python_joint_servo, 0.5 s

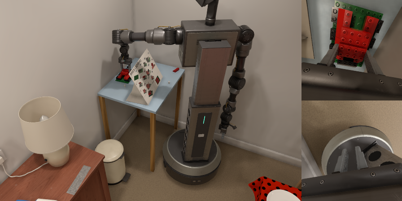R joints -3 7 -123 25 -2 -15 59, -71 -235 451, -16 0 -99, -89 43 14, 20. L joints 69 72 -100 85 -60 -4 77, 399 591 872, -1 1 -100, 41 91 0, 62. Torso joints 847. Base. Camera -1472 482 2042, 77 -5 -63, -6 -100 0
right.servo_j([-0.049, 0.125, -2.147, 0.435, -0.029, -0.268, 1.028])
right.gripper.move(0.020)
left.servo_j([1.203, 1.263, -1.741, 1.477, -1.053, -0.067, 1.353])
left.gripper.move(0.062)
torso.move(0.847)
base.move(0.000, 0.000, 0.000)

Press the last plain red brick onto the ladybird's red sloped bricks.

left.servo_j([1.195, 1.265, -1.740, 1.469, -1.043, -0.051, 1.343])
left.gripper.move(0.052)
